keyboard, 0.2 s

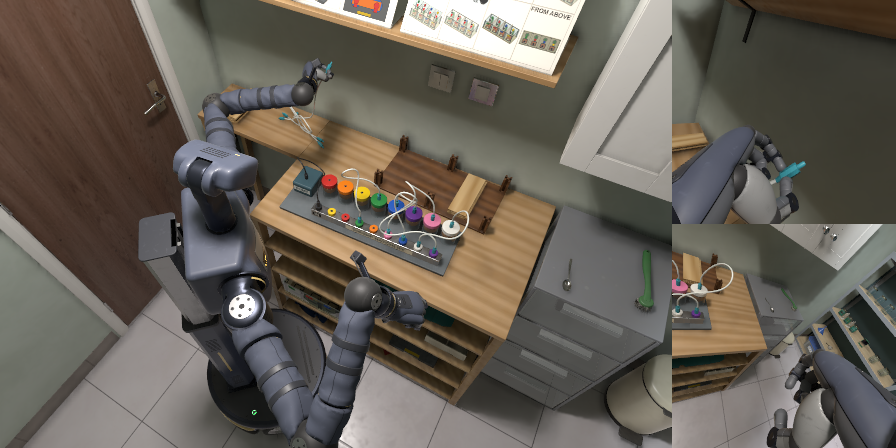R 129 976 425, 0 100 0, 97 0 24, 15, tips 17 26 106, 17 68 108, 6 43 74, -10 40 66, -21 39 59. L -50 962 1359, 70 42 58, 59 13 -80, 2, tips 19 -34 106, 18 -57 108, 7 -45 63, -10 -44 55, -22 -42 50. Base. Camera 2204, -2 81 58, 100 3 0

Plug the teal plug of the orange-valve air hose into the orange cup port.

R> x1 L> d27 r1 s15 i1 e2 j1 x2
